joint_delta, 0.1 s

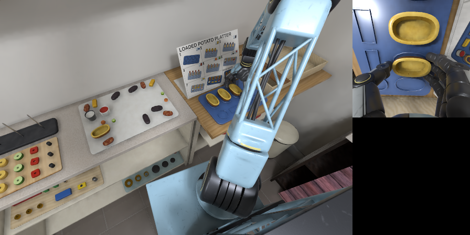R joints 42 35 3 106 -3 39 -46, 556 -418 41, 0 0 -100, 99 13 0, 94, tips 0 -58 176, 30 45 178, 0 59 178, -30 45 178. Torso joints 481. Camera 8 178 762, 54 -20 -82, -35 -94 0

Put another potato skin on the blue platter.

R500500500500500499500502t500499500i500502500m500501500r500502500
